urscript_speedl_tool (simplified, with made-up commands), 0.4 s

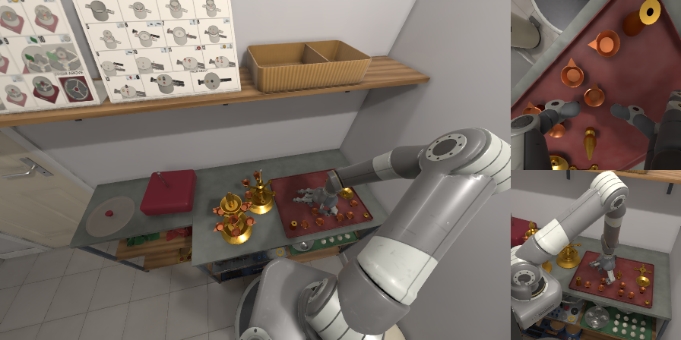R 332 845 426, -5 100 3, -83 -5 56, 47, tips 0 -36 158, 30 123 158, 0 34 160, -30 124 157. Base. Head 18 50. Camera 907, 0 77 64, 100 0 0

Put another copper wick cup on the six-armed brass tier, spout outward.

speedl(in_tool([0.001, -0.001, 0.054, 0.00, 0.00, 0.00]), a=5)
rq_move(176)
set_thumb([0.000, 0.000, 0.000])
set_index([0.000, 0.000, 0.000])
set_middle([0.000, 0.000, 0.000])
set_ring([0.000, 0.000, 0.000])
set_base([0.000, 0.000, 0.000])
set_head([0.00, 0.00])
